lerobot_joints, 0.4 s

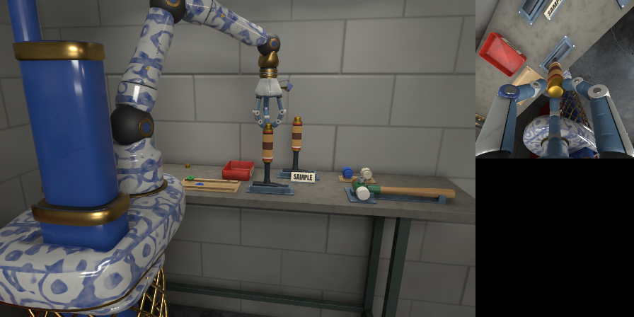R joints 20 20 -34 96 12 67 110, 367 -331 248, 0 -1 -100, -98 -22 0, 28, tips 0 -23 147, 20 11 146, -18 10 146. Torso joints 526. Base. Camera -684 -406 431, 95 16 -28, 17 -99 -1
{"j1.pos": 20.2, "j2.pos": 20.5, "j3.pos": -33.9, "j4.pos": 96.0, "j5.pos": 11.9, "j6.pos": 66.5, "j7.pos": 110.4, "grip.pos": 20, "thumb_x.pos": 0.0, "thumb_y.pos": -22.7, "thumb_z.pos": 146.6, "index_x.pos": 19.8, "index_y.pos": 10.7, "index_z.pos": 146.3, "middle_x.pos": -18.1, "middle_y.pos": 10.3, "middle_z.pos": 145.8, "t1.pos": 526.4, "forward.pos": 0.0, "left.pos": 0.0, "turn_left.pos": 0.0}

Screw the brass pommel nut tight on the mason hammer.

{"j1.pos": 26.7, "j2.pos": 19.3, "j3.pos": -25.3, "j4.pos": 95.9, "j5.pos": 8.4, "j6.pos": 66.2, "j7.pos": 64.4, "grip.pos": 21, "thumb_x.pos": 0.0, "thumb_y.pos": -22.7, "thumb_z.pos": 145.5, "index_x.pos": 19.9, "index_y.pos": 11.8, "index_z.pos": 146.3, "middle_x.pos": -19.4, "middle_y.pos": 11.2, "middle_z.pos": 146.3, "t1.pos": 526.4, "forward.pos": -0.1, "left.pos": 0.1, "turn_left.pos": 0.0}
